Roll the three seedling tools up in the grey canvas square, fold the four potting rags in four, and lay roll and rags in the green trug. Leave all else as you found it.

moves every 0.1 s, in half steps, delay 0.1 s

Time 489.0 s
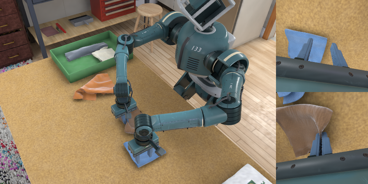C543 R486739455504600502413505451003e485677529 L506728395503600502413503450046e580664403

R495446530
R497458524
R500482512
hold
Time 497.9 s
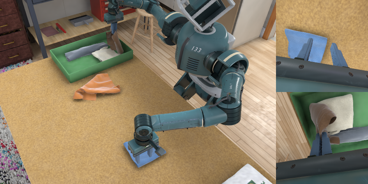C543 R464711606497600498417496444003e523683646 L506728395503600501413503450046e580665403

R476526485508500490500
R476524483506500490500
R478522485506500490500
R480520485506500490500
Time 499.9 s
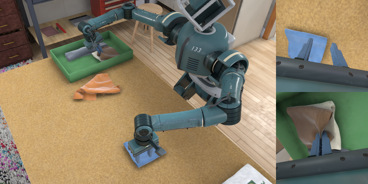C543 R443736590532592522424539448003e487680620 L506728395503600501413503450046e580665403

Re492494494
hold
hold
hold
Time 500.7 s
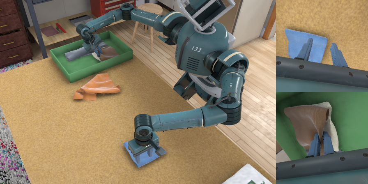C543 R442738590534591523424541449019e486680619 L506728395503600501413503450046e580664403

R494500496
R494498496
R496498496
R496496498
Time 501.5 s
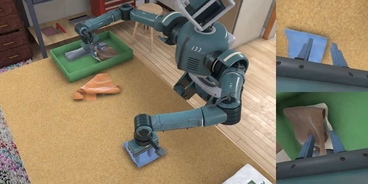C543 R440735588532592522424538448040e485679618 L506728395503600501413503450046e580664403

R496466498492500512500
R498468494492502514500
R498468490489506518500
R500468488487508518500
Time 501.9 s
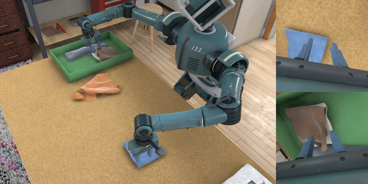C543 R439727587520597514419524447040e489677623 L506728395503600502413503450046e580664403

R504468484487506518500
R505468480489506518500
R507470480490506516500
R504482488494504510500
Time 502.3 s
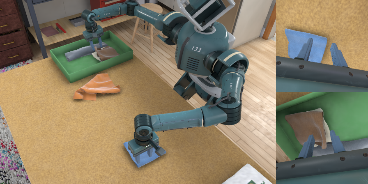C543 R440720583508600504414509450040e494677628 L506728395503600502413503450046e580664403

hold
hold
hold
R492500498500514500540
R486502496500528502540
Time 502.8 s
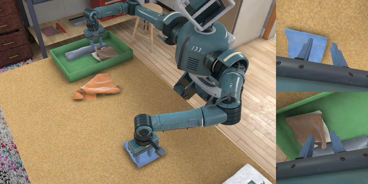C543 R441719582506600504414507450040e494677628 L506728395503600501413503450046e580664403

R482502495500532502540
R482502495500532502500
R484502496500534502500
R484502498500534502500
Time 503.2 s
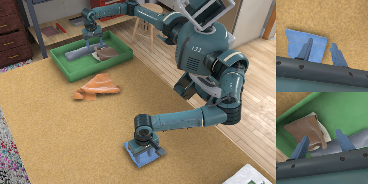C543 R437719581506600502405506471073e492677627 L506728395503600501413503450046e580664403

R484504498500532502500
R484504498500532502500
R484504496500532502500
R484504496500532502500
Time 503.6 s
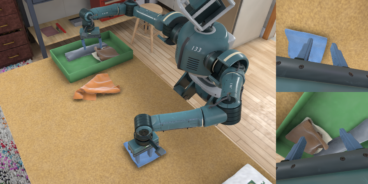C543 R433720581505600500400505499086e490677625 L506728395503600501413503450046e580664403

R484504498500532502500
R486504498500532502500
R486506498500534502500e496494494
R486508498502534502500
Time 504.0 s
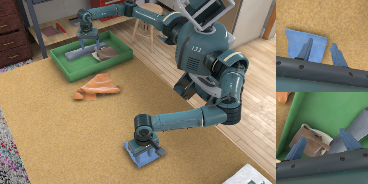C543 R430721580504600499402504520086e489677623 L506728395503600501413503450046e580664403

R486508498502532502500
R486510498502532502500
R486512498500532502500
R486514498500532500500
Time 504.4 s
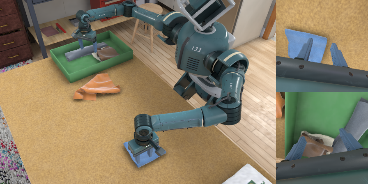C543 R427723580502600499410502544086e488676622 L506728395503600501413503450046e580664403

R486516498502532500500
R486516498502532502500
R488516500500532502500
R488518500500532502500
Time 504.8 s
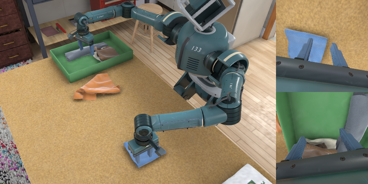C543 R424727579501600499426501567086e486677620 L506728395503600501413503450046e580664403

R486520498502532502500
R488518498502530502500
R494510500500518500500
R498504502500506500500
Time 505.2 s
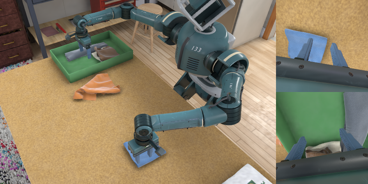C543 R421730579500600500442500581086e485678618 L506728395503600501413503450046e580664403

hold
hold
R506496498500484502492
R512492498502470502500
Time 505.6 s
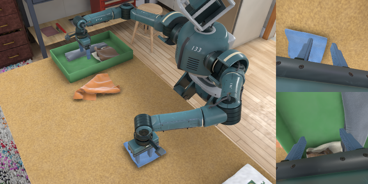C543 R421731579500600500443500582086e485678618 L506728395503600501413503450046e580664403

R514490500502466502500
R514492500500466502492
R516492500500464502500
R516492500502464502492
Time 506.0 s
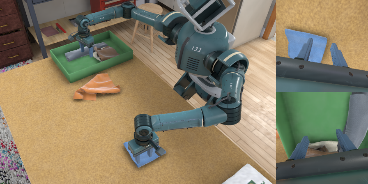C543 R424729579498600501424498564070e487678621 L506728395503600501413503450046e580664403

R516494500502466500500
R516496502500466500492
R516498502500464502500
R516498502502466502494
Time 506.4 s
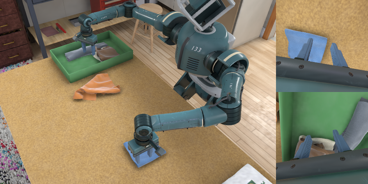C543 R428728579497600501409497542054e489678623 L506728395503600501413503450046e580664403

R516498502502466502500
R518498505500464502500
R518500507500466502500
R518500505500468502500
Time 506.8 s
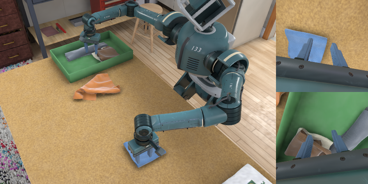C543 R432727580494600501401494516048e492678627 L506728395503600502413503450046e580664403

R520500505500468502500
R522502507498466502500
R524502509498466502500
R524502509498466502500
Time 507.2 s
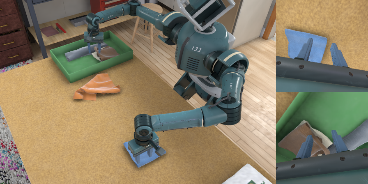C543 R436727581492600499401492491048e496679631 L506728395503600502413503450046e580664403

R524502507500466502500
R522504507500466504500
R520504509498466504500
R518504509498466502500
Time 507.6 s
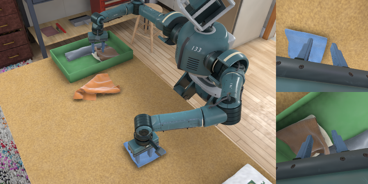C543 R441728583490599496407490466048e501679635 L506728395503600502413503450046e580664403

R514506506500468502500
R512508504500470502500
R510516504500480502500
R508528504
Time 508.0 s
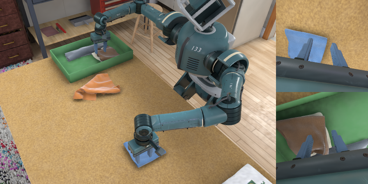C543 R444730584490599493418488444048e506679638 L506728395503600501413503450046e580664403

R506536504
R504538502
R502534500
R500526500
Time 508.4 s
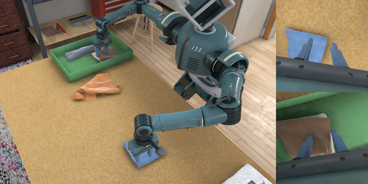C543 R445738585490599493418488444048e507679639 L506728395503600501413503450046e580664403

R500520500
R500516500
hold
hold
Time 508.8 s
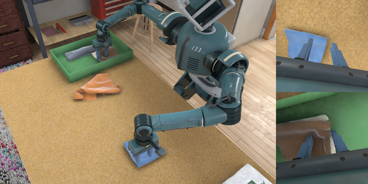C543 R445741585490599493418488444048e507679639 L506728395503600501413503450046e580664403

R500502500
hold
R500502500500500500497
hold
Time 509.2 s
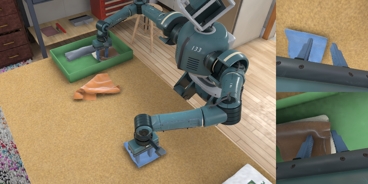C543 R445741585490599493418488444048e507679638 L506728395503600501413503450046e580664403

hold
R500500500500500500497
hold
R500500500498500500497
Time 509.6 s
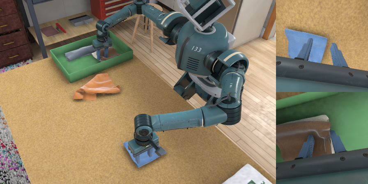C543 R445741585490599494418488444042e507679638 L506728395503600501413503450046e580664403

hold
R500500502500500500497
hold
R500500500500500500497
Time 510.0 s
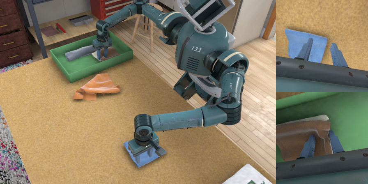C543 R445741585490599493418488444036e507679639 L506728395503600501413503450046e580664403

hold
R500500500500500500497
hold
R500502500500500500497
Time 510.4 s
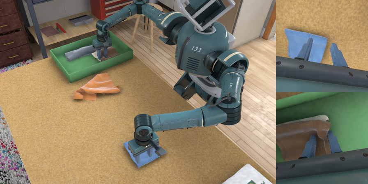C543 R445741585490599493418488444030e507679639 L506728395503600501413503450046e580664403

hold
R500500500500500500497
hold
R500500500500500500497
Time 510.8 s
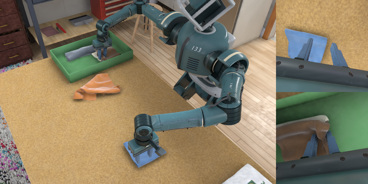C543 R445741585490599493418488444025e507679639 L506728395503600501413503450046e580664403

hold
R500502500500500500497
hold
R500500500500500500497
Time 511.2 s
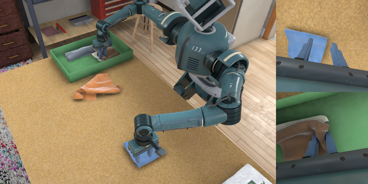C543 R445741585490599493418488444019e507679639 L506728395503600501413503450046e580664403

hold
R500500500500500500497
hold
R500502500500500500497
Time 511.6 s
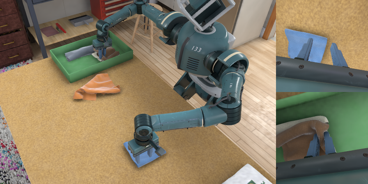C543 R445741585490599493418488444014e507679639 L506728395503600501413503450046e580664403

hold
R500500500500500500497
hold
hold
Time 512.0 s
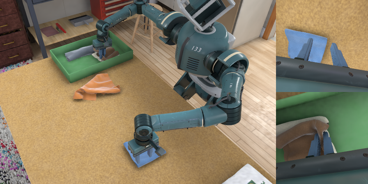C543 R445741585490599493418488444009e507679639 L506728395503600501413503450046e580664403

hold
R500502500
R500502502
R502502502
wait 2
R502502502
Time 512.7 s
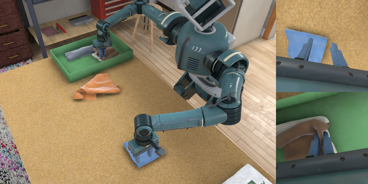C543 R446741585490599493418488444009e507679639 L506728395503600501413503450046e580664403

hold
R502502502
hold
R502502502
hold
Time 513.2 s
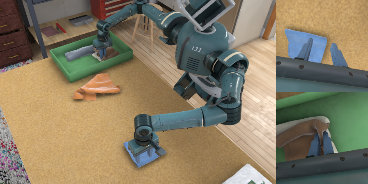C543 R446741585490599493418488444009e508679639 L506728395503600501413503450046e580664403

R502502502
hold
hold
R502502502
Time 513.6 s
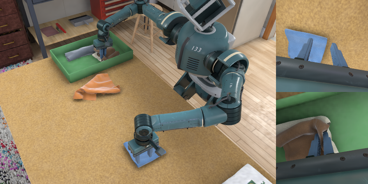C543 R446742586490599493418488444009e508679639 L506728395503600501413503450046e580664403

hold
hold
R502502500
R502502502
hold
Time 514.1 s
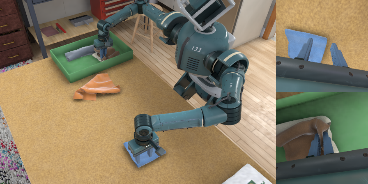C543 R447742586490599493418488444009e509679640 L506728395503600501413503450046e580664403

hold
R500502500
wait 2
R500500500500500500497
R500498500
hold
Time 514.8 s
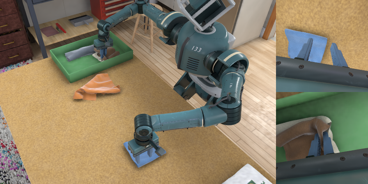C543 R447742586490599493418488444006e509679640 L506728395503600501413503450046e580664403

R500498500500500500497
R500496500
hold
hold
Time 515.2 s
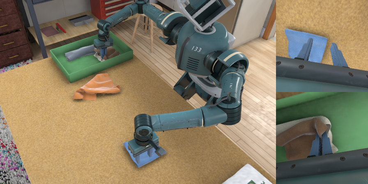C543 R447741586490599493418488444004e509679640 L506728395503600501413503450046e580664403

hold
R500484502502500498500
R500468502502500496500
R500460502502500496500
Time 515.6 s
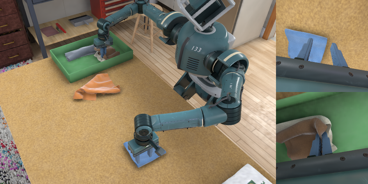C543 R447738586491599494418489444004e508679640 L506728395503600501413503450046e580664403

R498460504504500496500
R498462504504500496500
R500466502502500496500
R500478500
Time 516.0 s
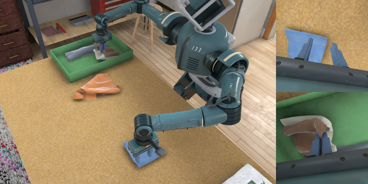C543 R447730587494600496417492444004e507679639 L506728395503600501413503450046e580664403

R500492500
hold
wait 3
R496514498502500498500
R494526496504500496500
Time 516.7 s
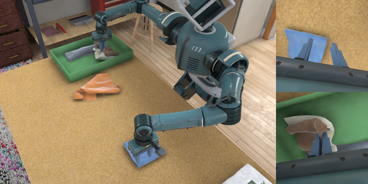C543 R447729587494600496417493444004e506679638 L506728395503600501413503450046e580664403

R494532494504500494500
R494532494504500494500
R492532494504500494500
R492530494
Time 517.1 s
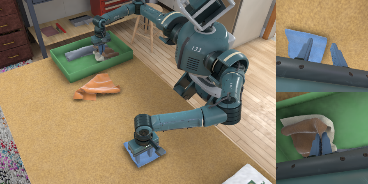C543 R446735586498600499417498444004e503679636 L506728395503600501413503450046e580664403

R496518496502498498500
R500506500
R500500500500500500500
hold
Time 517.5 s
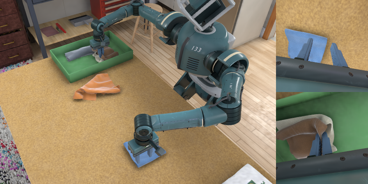C543 R445739585500600500417500444004e501680635 L506728395503600501413503450046e580664403

hold
hold
hold
R500498500
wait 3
R500500500500500500518
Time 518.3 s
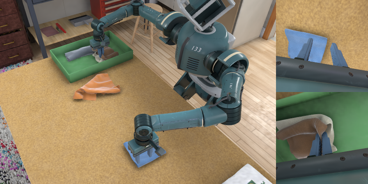C543 R445739585500600500417500444004e501680635 L506728395503600501413503450046e580664403

hold
hold
hold
hold
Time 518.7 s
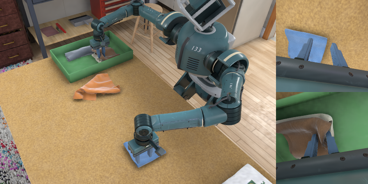C543 R445739585500600500417500444022e501680635 L506728395503600501413503450046e580664403

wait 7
R500496498
R502492498
R502490496
R500492496
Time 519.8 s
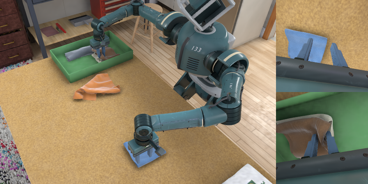C543 R445737585500600500417500444022e501680635 L506728395503600501413503450046e580664403

hold
R500498500
hold
hold
R500500500500500500495
